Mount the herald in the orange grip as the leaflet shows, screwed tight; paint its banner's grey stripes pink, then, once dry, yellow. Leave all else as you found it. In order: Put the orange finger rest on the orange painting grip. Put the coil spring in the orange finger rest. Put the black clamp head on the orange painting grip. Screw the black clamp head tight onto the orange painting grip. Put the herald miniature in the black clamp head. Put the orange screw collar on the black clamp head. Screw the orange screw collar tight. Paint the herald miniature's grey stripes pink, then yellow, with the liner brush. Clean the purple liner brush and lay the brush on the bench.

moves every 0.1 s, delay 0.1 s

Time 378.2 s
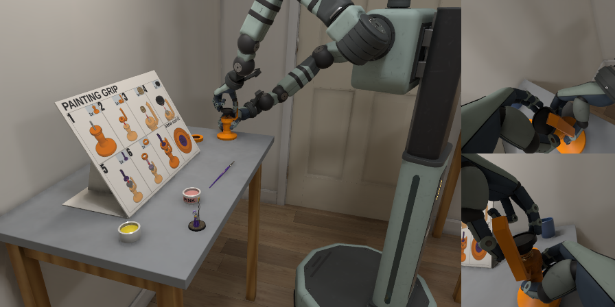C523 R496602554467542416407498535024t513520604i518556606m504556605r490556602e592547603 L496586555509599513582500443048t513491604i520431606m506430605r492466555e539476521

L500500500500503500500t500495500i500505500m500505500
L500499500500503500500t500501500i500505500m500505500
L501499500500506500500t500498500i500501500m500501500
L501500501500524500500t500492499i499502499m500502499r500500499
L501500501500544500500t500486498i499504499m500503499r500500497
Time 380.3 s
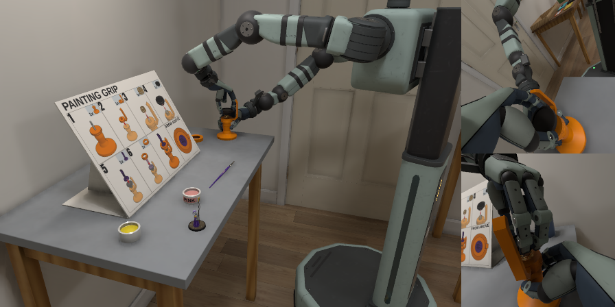C523 R496602555467543416407498536025t513520604i518557606m504557605r490557602e592546603 L496586555510599488425500434040t513487604i521435605m506434605r492465547e516514509

R503497500t500499500m500501500r500501500
R503497501t500499500i500500499r500501500
Rt500496500i500502500m500503500r500504500
Rt500496500i500506499m500505499r500506500
R502498501t500497500m500506499
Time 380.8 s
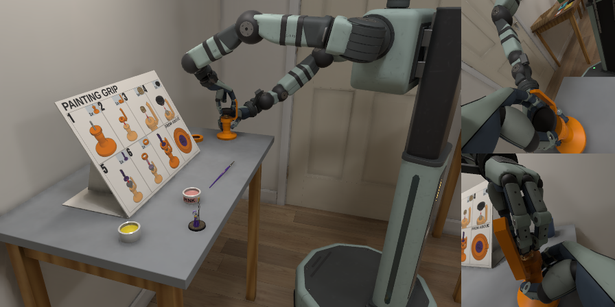C523 R496602555468543415406499535030t513518604i518560606m504560606r490559602e592546604 L496586555510599488425500433040t513487604i521435605m506434605r492464547e516513509

Rt500499500m500503499
Ri499500500m500501500
Ri500499500
hold
R501499500
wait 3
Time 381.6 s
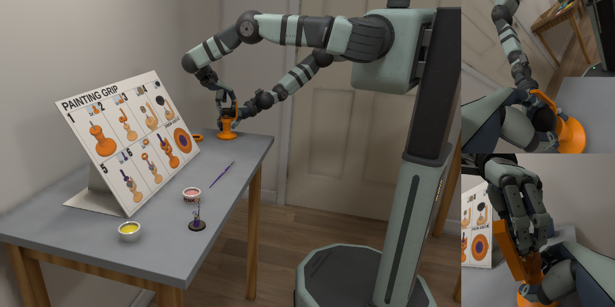C523 R496601555468542415406499535037t513515604i518564605m504564605r490564602e592545604 L496586555510599488425500433040t513487604i521435605m506434605r492464547e516513509

Rt500503500i500497500m500497500r500496500
Rt500505500i500496500m500496500r500495500
Ri500496500m500495500r500495500
Rt500504500i500496500m500496500r500495500
Rt500504500i500496500m500496500r500495500
Rt500499500i500501500m500496500r500495500
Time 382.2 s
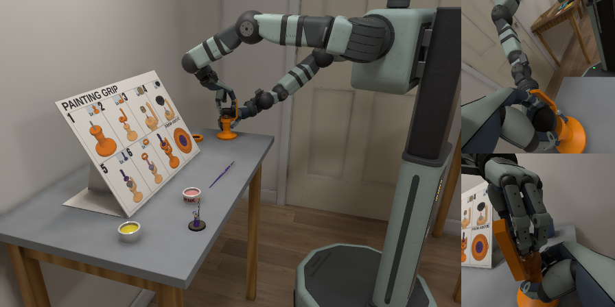C523 R496602555468542415406499535028t513519604i518560605m504559605r490558602e592545604 L496586555510599488425500433040t513487604i521435605m506434605r492464547e516513509

Rt500501500i500499500m499500500r500498500
Rt500507499i500497500m500499500
Rt501513497i500494499m500498499r500498499
Rt501513497i500493499
Rt501513497i499492498m500495499
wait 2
Rt501513497
R502500501
R502502501
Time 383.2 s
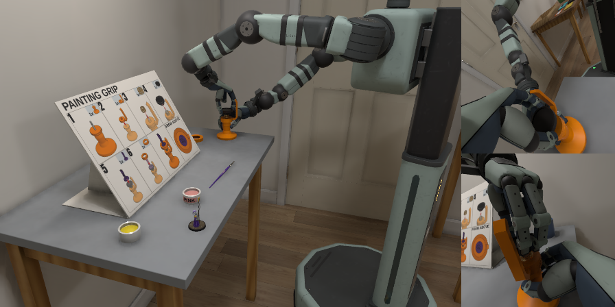C523 R496601555468542415406499535026t513520604i517559605m503558605r490556602e592545604 L496586555510599488425500433040t513487604i521435605m506434605r492464547e516513509

R502503500
R502504500
hold
R502504500
hold
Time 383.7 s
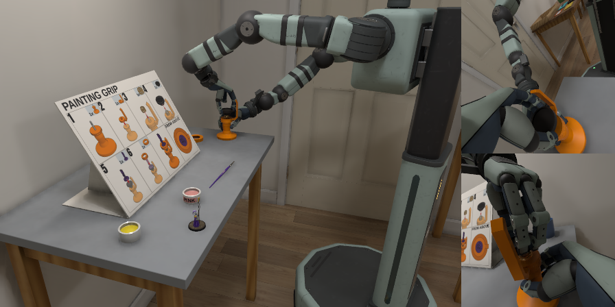C523 R496602555467542415406498535025t514520604i517558605m503557605r490556602e592546603 L496586555510599488425500433040t513487604i521435605m506434605r492464547e516514509

R502503500 Lt500487498r500499499
Rt498513497
Lt500494500i499503500m500504500
L502499500500499500500t499500500i500501500m500501500r500501501
L502499500500498500500t500501500i500499500m500499500r500501501
L502499500500497500500
L503499501500487500500t500501500i500499500m500499500
L503499502500470500500i500498500m500498500
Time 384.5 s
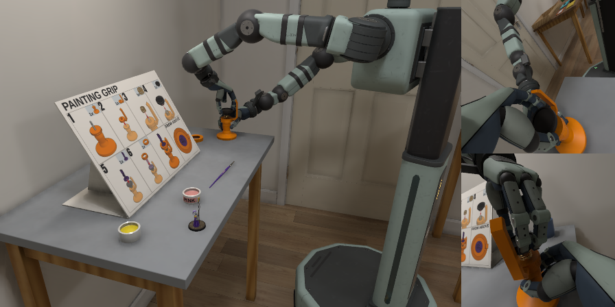C523 R496602555467542415406498535025t514520604i517558605m503557605r490556602e592546603 L496586555511599488427500432043t513489604i521434605m506433605r492464547e516513509

L502499501500457500500t500503500i500496500m500497500e514453507
Rt497513497i500494499r500499500 L500499499499447500500
L500499498499442500500
L500499498499439501500
L501500499499439501500r500501503
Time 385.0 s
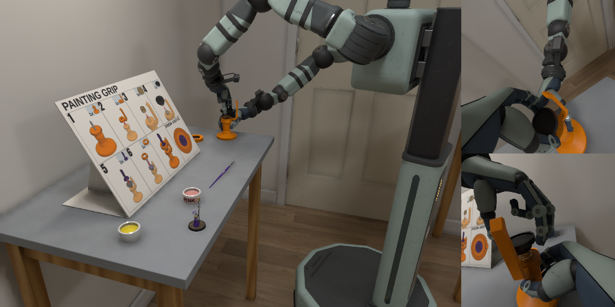C523 R496602555467542415406498535025t514520604i518558605m503557605r490556602e592546603 L496586556516599499496500400050t512493604i521430605m506430605r492464547e524490512

L502500499499442500500r500502505
L502500499499445500500t500499500i499499500r500502505
L502499499500460501500r500501505
L502499501500481501500
hold
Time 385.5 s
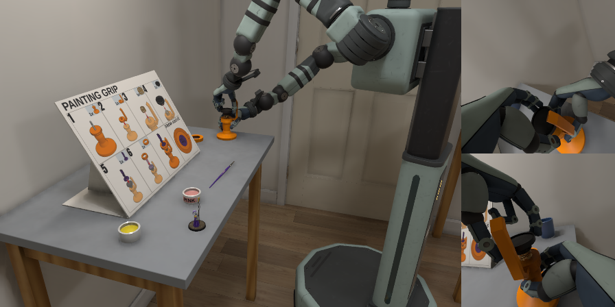C523 R496602555467542415406498535025t513520604i518559605m503557605r490556602e592547603 L496586555510599512580500440050t513492604i520430605m506430605r492467553e538477520

L500500500
Rt496513496m501496498 Li500501500r500500501
Lt500496500i500504500m500504500
L501500500500501500500t500495500i500505500m500505500
L501500500500502500500t500495500i500505500
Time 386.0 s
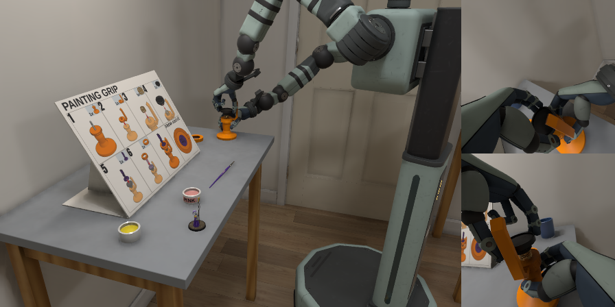C523 R496602555467542415406498535025t513520604i518559605m504557605r490556602e592546603 L496586555509599513583500444049t513491604i520430605m506430605r492467555e539477521

L501500500500502500500t500495500i500505500m500505500
L501499500500502500500t500501500i500505500m500499500
L501499500500503500500t500496500i500501500m500502500
L501499500500517500500t500491499i500503500m500504499r500500498
L501500501500537500500t501486498i500505499m500507498
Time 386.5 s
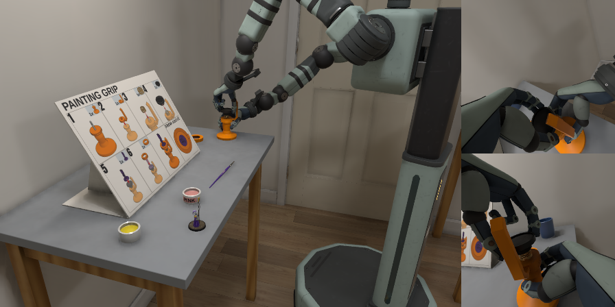C523 R496602555467542415406498535025t513520604i518558605m504557605r490556602e592546603 L496586555509599512580500441043t513489605i520435605m506433605r492467555e538477521

L500500501501552500500r500500497
L499499501502559500500t500486498i499507499m500508499
L500499502502561500500m500507499r500500498
L501499502501560500500r500500498
L502499502501557500500i499505500r500500498
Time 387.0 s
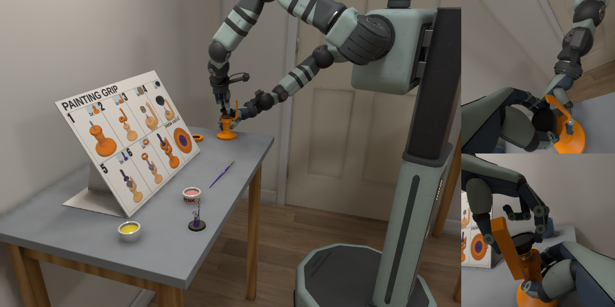C523 R496602555467542416407498536025t512520604i518558605m504557605r490556602e592546603 L496586555516599501507500400040t514488605i520436605m506435605r492467552e525488512

L502499501501551500500
L503499501501546500500t498486498i500505499r500500498
Rt498513497 L502499500500535500500
L501499500500518501500
L501499500r500499498
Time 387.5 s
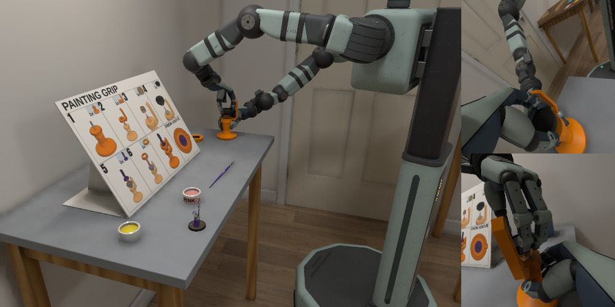C523 R496602555467542416407498536025t512520604i518558605m504557605r490556602e592546603 L496586555511599489428500430040t514488605i520436605m505435605r492467549e516512509

L502499500500500500500
hold
hold
L502499501500499500500t499493499i499503500m500504499
Lt500499500i500501500m500501500
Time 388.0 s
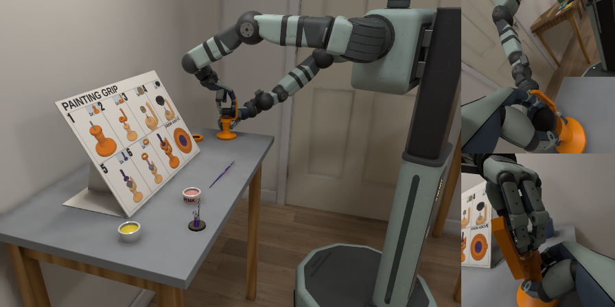C523 R496602555467542416407498536025t512521604i518559605m504558605r490556602e592546603 L496586555510599488425500433040t514487605i520436605m506434605r492466548e516514509

L502499501500497500500t500501500i500499500m500499500
L501499501500493500500e501493500
L502499501500479500500t500501500i500499500m500499500
L502499501500463500500i500499500m500499500e511456506
L501498500500451500500t500504500i500496500m500496500
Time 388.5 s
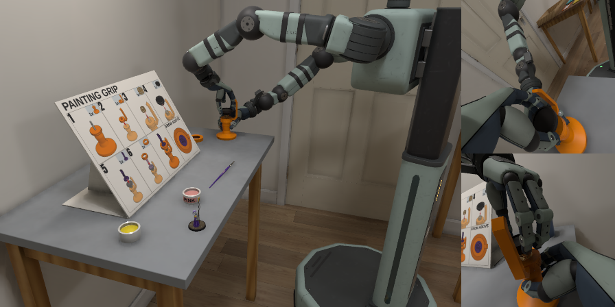C523 R496602555467542415406498535025t512521604i518558605m504558605r490556602e592546603 L496586556512599490435500424044t514490605i521434605m506433605r492466548e517508510

Rt499513497m499496499 L501499499499445500500
L500499499499440500500
L501500499499438500500m500499500r500500502
L502500498499440501500t499500500r500501504
L502500498499443501500t499499500r500501505
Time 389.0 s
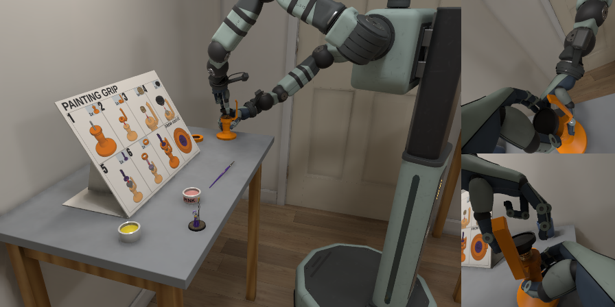C523 R496602555467542415406498535025t512521604i518559605m503558605r490557602e592546603 L495586556516599504529499404051t514493605i521430605m506429605r492466548e527484512

L502499499499451501500i499499500r500501505
L501499501500471501500r500500504
L501500501
L501500500500498500500
hold
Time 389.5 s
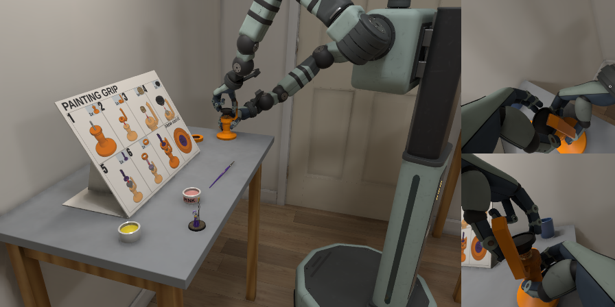C523 R496602555467542415406498535025t512521604i518559605m503558605r490557602e592547603 L495586555508599513583500444051t513493605i520429605m506429605r492467555e538477520

Lr500500501
L501500500500501500500t500498500i500503500m500503500
Lt500496500i500505500m500505500
L500500500500501500500m500505500
L501500500500502500500t500496500i500505500m500505500
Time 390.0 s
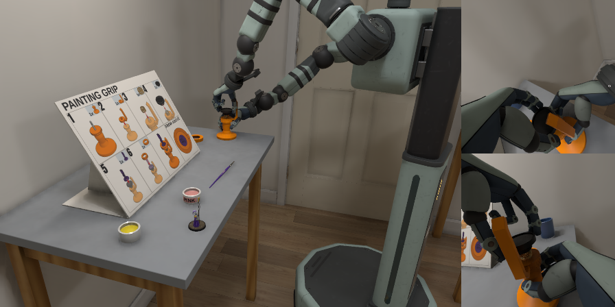C523 R496602555467542415406498535025t512521604i518559605m503558605r490557602e592546603 L495586555508599513583500444047t513491605i520432605m506431605r492467556e538477520

L501499500500503500500t500501500i500505500m500505500
L501499500500503500500t500501500i500505500m500501500
L501499500500509500500t500497500i500501500m500502500
L501500501500528499500t500490499i500502500m500503499r500500498
L500500501501547500500t500486498i500505499m500506498
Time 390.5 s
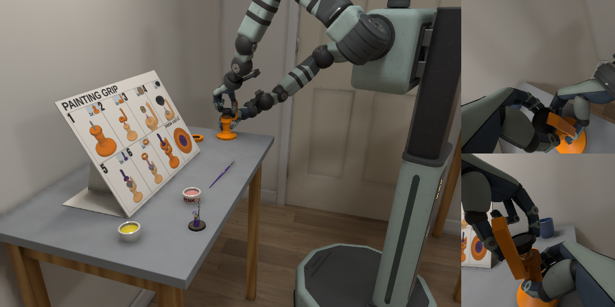C523 R496602555467542415406498535025t512521604i518559605m503558605r490557602e592546603 L495586555509599512578500438043t513491605i520436606m505435606r492467556e536477519

L499499500501557500500i500506499m500507498r500500497
L500499501501560500500t499486498i499507499m500508498
L501499502501562500500r500500498
L501499501502561500500r500500498
L501499501501555500500r500500498
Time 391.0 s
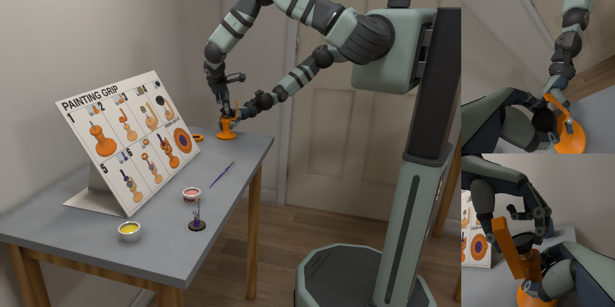C523 R496602555467542416407498536025t513521604i518559605m503558605r490557602e592546603 L496586556516599498494499400040t514489605i520437605m506436605r492466552e523491511

L502499501501549500500r500500498
L501499500500540501500
L500499499500523501500r500500498
hold
hold
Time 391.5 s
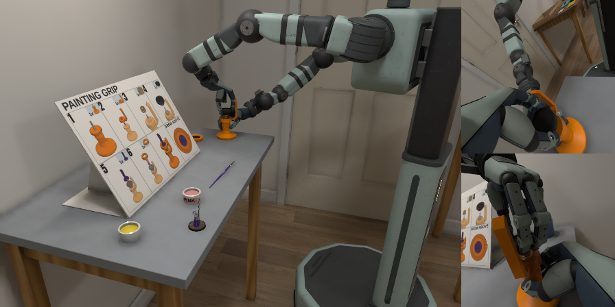C523 R496602555467542416407498536025t513521604i518559605m503558605r490557602e592546603 L496586556510599488426500433040t514488605i520437605m506436605r492466550e516514509

L501499500t497487498r500499499
Rt500512497i500492498r499498500 Lt498491499i500505499m500505499
Lt500498500i500501500m500501500r500500501
L501499501500498500500t501501500i500499500m500500499r500501501
L501499500500496500500m500500499
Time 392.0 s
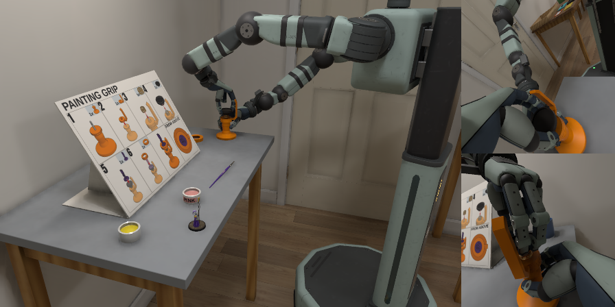C523 R496602555467542416407498536025t513521604i518559605m503558605r490557602e592546603 L496586555511599488425500434040t514488605i520436605m506435605r492466548e516514509

L501499500500490500500t500501500i499500500m500500499
L502499501500477500500t499502500i499500500m500499500
L502498501499463500500t500504500i499497500m500497500
L501498500499453500500t499504500i500494500m500496501r500500502
L500499500499446501500r500500504
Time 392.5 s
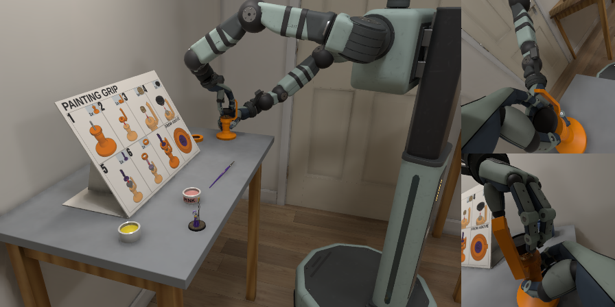C523 R496602555467542416406498535025t513521604i518559605m503558605r490556602e592546603 L496586556514599492449500414045t514491605i519434606m506432605r492467549e518503511

L500499499499441501500t499500500i501497500r500500504
L501499498499438501500t499499500r500500504
L502500498499440500500i500501500
L502500499499442500500t499499500
L502500500500450501500
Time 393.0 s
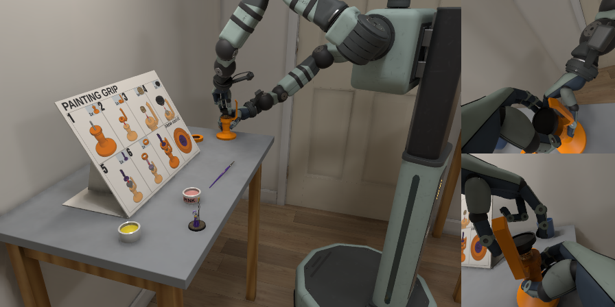C523 R496602555467542416406498535025t513521604i518559605m503558605r490557602e592546603 L495586555514599507549499413051t513493605i520429606m506429606r492467554e531481516

L502499500500471501500
L501499501500490501500
hold
L501500500
Lt500498500i500502500m500503500
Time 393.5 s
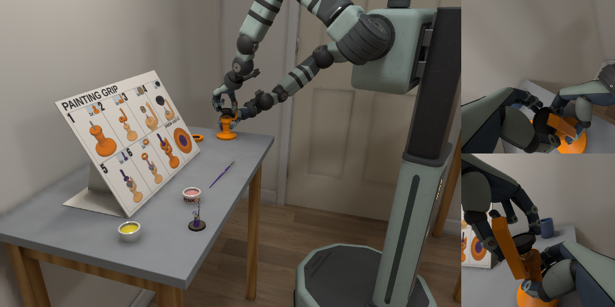C523 R496602555467542415406498535025t513521604i518559605m503558605r490557602e592546603 L495586555508599513583500444050t513492605i520430606m506429606r492467555e539477522

L502500500500501500500t500495500i500504500m500505500
L501500500500502500500i500504500m500505500
Lt500496500i500505500m500506500
L500499500500502500500t500501500i500505500m500506500
L501499500500503500500i500505500m500501500
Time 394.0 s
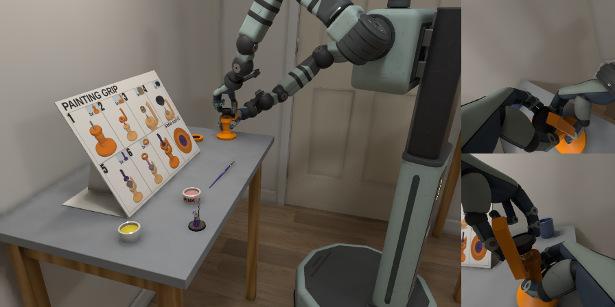C523 R496602555467542416406498535025t513521604i518559605m503558605r490557602e592546603 L495586555509599513582500443043t513490605i520434606m506434606r492467555e539477522

L501500500500510500500t500497500i500501500m500502499
L501500501500528499500t500490499i500502499m499504498r500499499
L500500501501546499500t500485498i500504499m499507498r500500497
L500499501501557500500i499505499
L500498501502561501500t500485498i499506499m500507498r500500498
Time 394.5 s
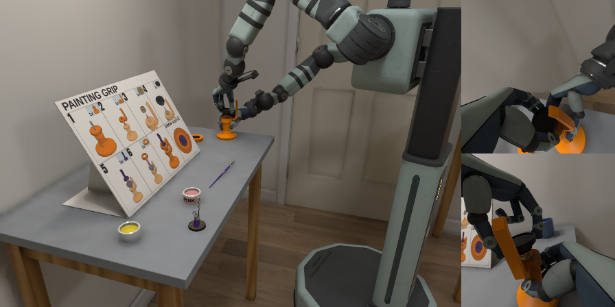C523 R496602555467542416406498535025t513521604i518559605m503558605r490556602e592547603 L495586555514599508555499417041t513489605i520436605m505436605r492466554e532481516

L501498502501561500500r500500498
Rt499512497m501496498 L502499501501559500500t499486498r500500498
L502499501501552500500r500500498
L502499501501544500500
L502499500500539500500t498486498r500500498
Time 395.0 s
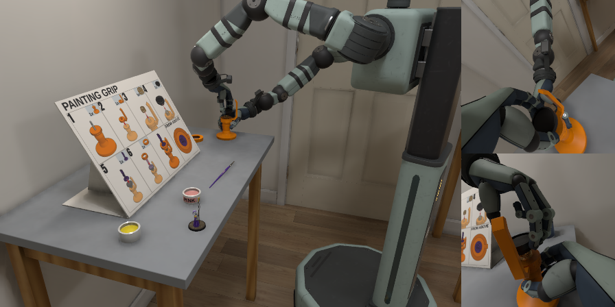C523 R496602555467542416407498536025t513521604i518559605m504557605r490556602e592546603 L496586556514599493456500410040t514488605i520436605m505436605r492466550e519501511

L501499499500527501500
L500499499500512501500
Lt498488498i500507499m501508498r500499499
hold
Lt498489498
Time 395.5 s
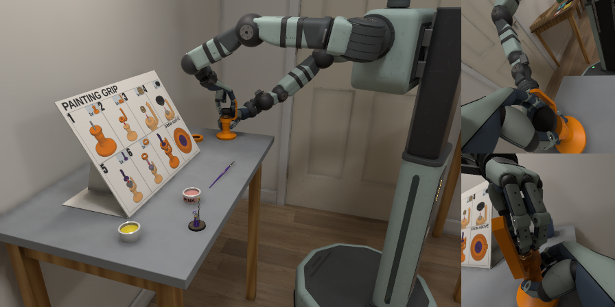C523 R496602555467542416407498536025t513521604i518559605m504558605r490556602e592546603 L495586555510599488425499434040t513487604i520435605m505435605r492466548e516516509

Lt499495500i499503500m500504500
L502498500500498500500t501500500i499500500m499500500r500501500
L502498500500497500500t500501500i499499500m499500500
L502499500500495500500t500501500m499500499e499493499
L503499501500483499500t500501500i500499500m500500499e504477502
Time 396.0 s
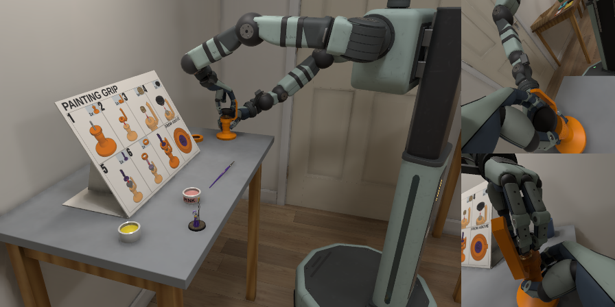C523 R496602555467542416407498536025t513521604i518559605m504558605r490556602e592546603 L495586555510599488426500433042t514488605i520433605m505433606r492466548e516515509

L503499502499467499500t500502500i500499500m500499500
L502498501499456500500t500504500i500496500m500496500
L500498500499448501500t500504500i500497500
L500499499499441501500t501503500m500498500
L501500498499439500500t500501500r500500503
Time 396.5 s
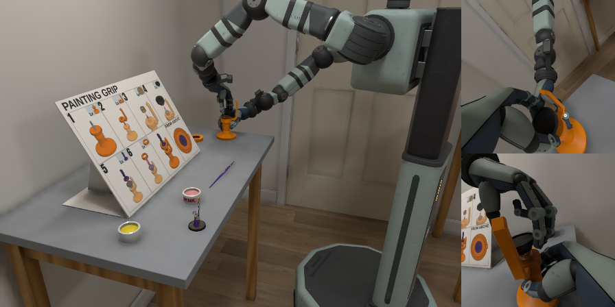C523 R496602555467542416406498535025t513520604i518558605m504558605r490556602e592546603 L495586556516599496476500403050t513492605i520430605m505430605r492466548e521495512

L501500498499439500500t500499500r500500504
L502500499499441501500r500500506
L502500499499444501500
L502499500500463501500m501500500r500500503
L501499501500484501500
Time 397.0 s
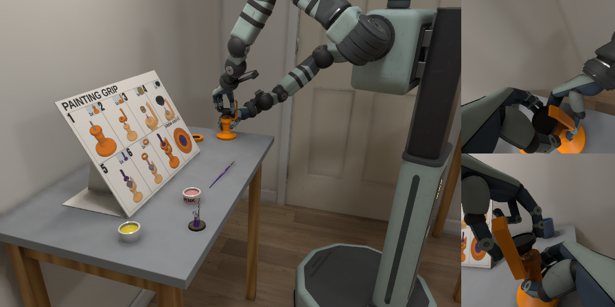C523 R496602555467542416406498535025t513521604i518559605m504558605r490556602e592547603 L495586555511599511574499433050t513493605i520430605m505430605r492467554e536478519

Lr500500501
L501500500500500500500
Lt499499500i500501500m500501500
Lt499495500i500504500m500505500
L501499501500501500500i500505500
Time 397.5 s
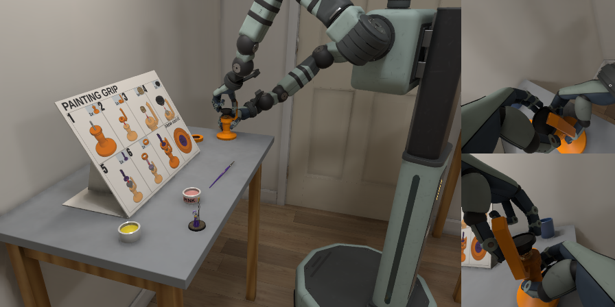C523 R496602555467542415406498535025t513521604i518559605m504558605r490556602e592546603 L495586555509599513583500444049t513492605i520430605m506430605r492467555e538477521

L501499500500502500500t500495500i500505500m500505500
L500500500500502500500t500501500i500505500m500505500
L500500500500503500500t500501500i500505500m500501500
L501499500500505500500t500495499i500502499m500502499
Rm500497500 L501499500500520500500t501485498i499504499m500504498r500499498
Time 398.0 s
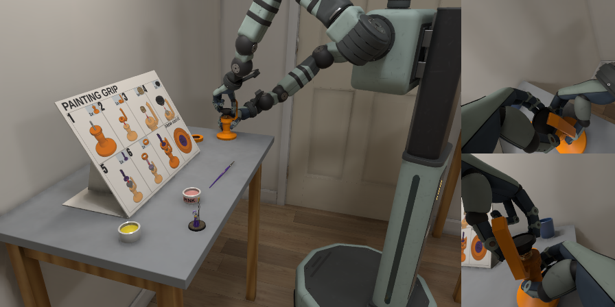C523 R496602555467542415406498535025t513520604i518558605m504558604r490556602e592547603 L495586555509599512580500441043t513491605i520436606m506435606r492467555e538477521

L501500501500540500500t501479497i499507499m499508498r500500497
L500499501501554500500i499508499
L499499501502559500500t500480497i499510499m500510498r500500498
L500499501502561500500r500500498
L501499502501561500500r500500498
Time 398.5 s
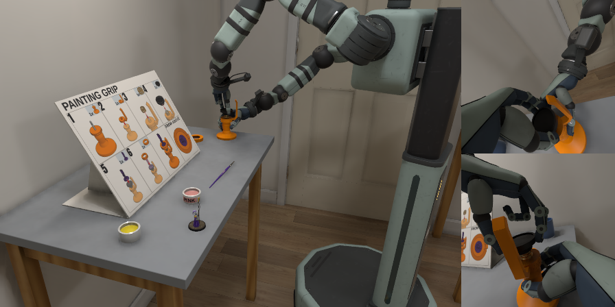C523 R496602555467542416407498536025t513521604i518559605m504558605r490556602e592546603 L495586555516599502514500401039t514488605i520437605m505436605r492466552e527485513

L502499501501556500500t499480496i499509498r500500498
L502499501501549500500
L502500500501544500500t498480496m500508498r500500498
L501500499500532501500
L500499499500516501500
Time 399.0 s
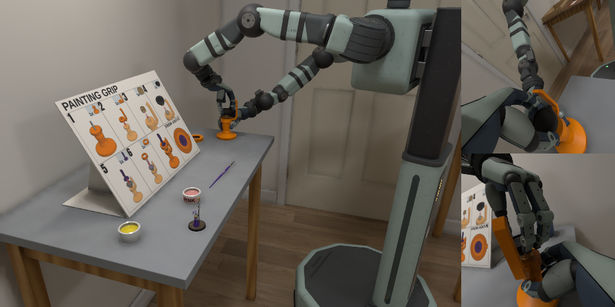C523 R496602555467542416407498536025t513521604i518559605m504558605r490556602e592546603 L496586556512599489431500428039t514488604i520437605m505436605r492466549e517509510

Lm500510497r500499499
hold
hold
R503505500t500518495i499489497m500494498r500497499
R503507500t501522493i499487496 Lr500499499
R503508499i499486496m500493498
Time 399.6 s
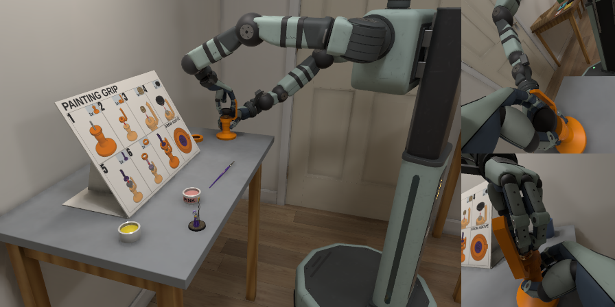C523 R496602555467542416407498536025t513521604i518559605m504558605r490556602e592547603 L496586555510599488425500434039t513487604i520436605m506435605r492465548e516515509

Rt500522493
Rr499498500
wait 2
R503508500
R503509500
hold
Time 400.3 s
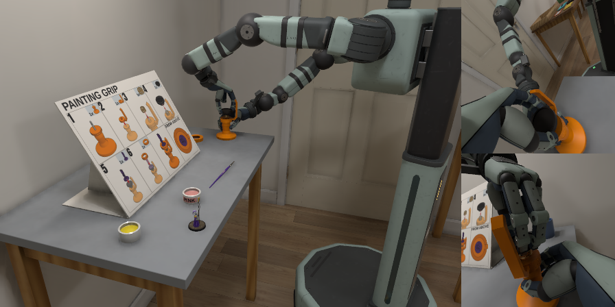C523 R496602555467542415407497535024t513521604i517558605m504557605r490556602e592547603 L496586555510599488425500434039t513487604i520436605m506435605r492464547e516515509

hold
Lt499491499i499505499m500505499
L501499500500499500500t500499500i500500501m500501500
L501499500500497500500t500501500i500499500m500499500
L501500501500493500500
L502500501500481499500t500501500i500500499m500499500
L502499501500467499500i500499500m500499500
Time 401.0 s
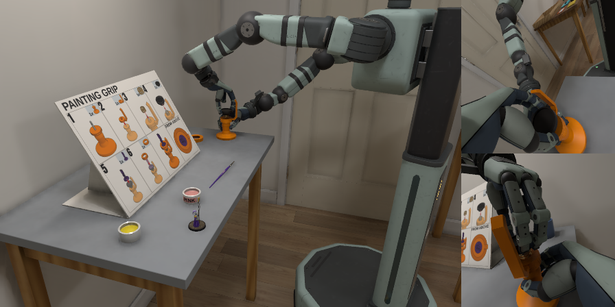C523 R495602555467542415407497535024t513521604i517558605m504557605r490556602e592548602 L496586556511599489429500430043t513489604i521434606m506433606r492464547e516514509

L501499500499457500500t500503500i500495500m500495500
L500499500499449501500m500496500r500501504
L499499499499442501500t501502500
L500500499499439500500t501500500r500501505
L501500498499439500500i499499500r500501505
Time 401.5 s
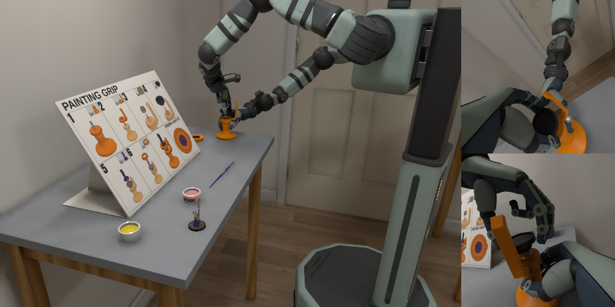C523 R495602555467542415407497535024t513521604i517558605m504557605r490556602e592548602 L495586556516599500500499400051t512493604i521430605m506430605r492465550e525490514

L501500499499441500500t500499500
L501500499499446501500
Rt499523493i500488497 L501500500500465501500r500500501
L501500501500486501500
R503509499 Lr500500501
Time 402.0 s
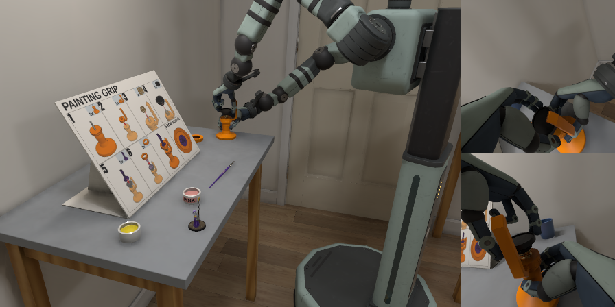C523 R496602555467541415407497535024t513521604i518558605m504557605r490556602e592548602 L495586555509599512581500442050t513492604i520429605m506429605r492466555e539478523

L500501500500500500500
hold
Lt500498500i500501500m500502500
Lt500495500i500505500m500505500
L500500500500501500500t500495500m500505500
L500500500500502500500t500495500i500505500m500505500
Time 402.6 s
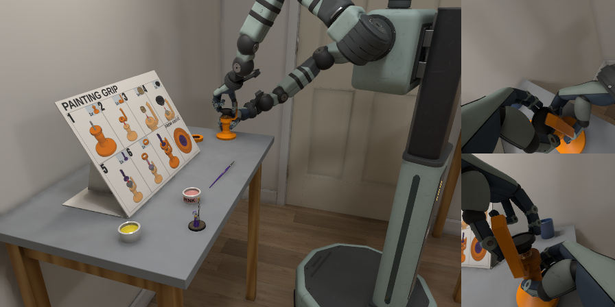C523 R496602555467542415407497535024t513521605i518558605m504557605r491556602e592548602 L495586555508599513583500444047t513491604i520431605m506431606r492466556e540478524

L500500500500502500500t500501500i500505500m500501500
L500500500500503500500t500501500i500505500
L500500500500505500500t500496500i500501500m500503499
L500500500500513500500t500487498i500503499m500506498r500500498
L501500500500523500500t501480497i499506499m500509498
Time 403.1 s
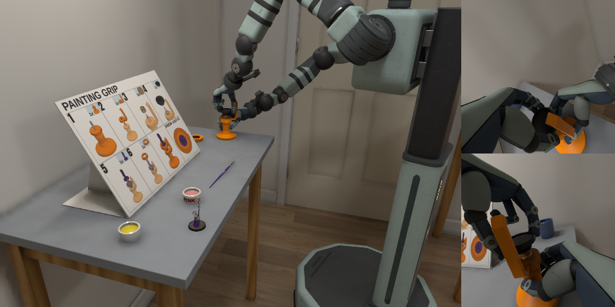C523 R496602555467541415407497535024t513521605i518558605m504557605r491556602e592548602 L495586555509599512580500439043t513490605i520436606m506434606r492466556e539478523

L500500500501529500500t501480497i499508499m500509498r500500497
L499499500501530499500t500481497i499509499m500511498
L499499501500524500500t500481496r500500498
L500499501500516500500r500500498
Rt501523492 L500499501500511500500r500500498
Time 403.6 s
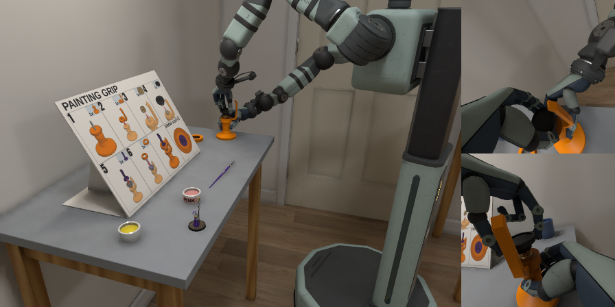C523 R496602555467542415407497535024t514521605i518558605m504557605r491556602e592548602 L495586555514599507546500411039t514487605i520436605m505435605r492466552e530483516

L500499500500510500500
L500499500501510500500r500500498
L500499501501511500500
L500499501500517500500
L500499501500525500500r500499498
